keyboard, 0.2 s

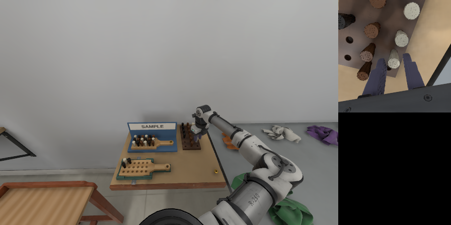R 191 593 498, 1 100 0, 85 0 52, 28. Base. Camera 647, 0 60 80, 100 0 0

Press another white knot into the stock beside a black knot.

> x28
